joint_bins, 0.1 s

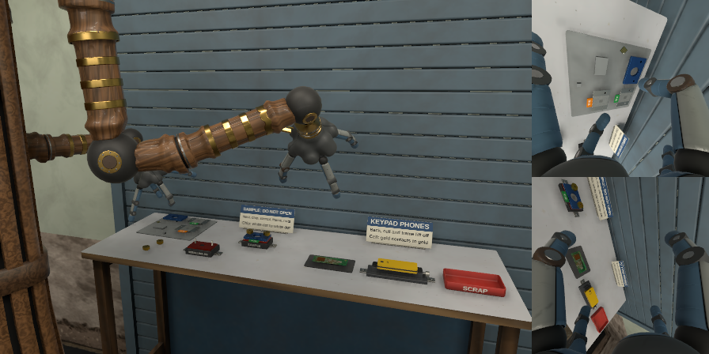R joints 38 -3 2 113 48 -83 -1, 610 -421 350, 73 34 -59, 64 -63 43, 195, tips 0 -110 179, 109 0 179, 0 109 179, -109 0 179. L joints -10 -15 7 103 -3 -60 -97, 558 250 121, 48 4 -88, 17 98 14, 79, tips 0 57 179, 146 0 158, 0 -42 174, -146 0 157. Torso joints 705. Base. Camera -328 -1056 571, 73 65 -23, 66 -75 0

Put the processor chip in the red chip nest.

128 128 128 128 128 128 128 255 128 128 128 128 128 128 128 128 128 128 128 128 128 130 133 124 130 129 117 76 128 125 126 128 128 128 128 133 126 128 128 128 128 128 128 128
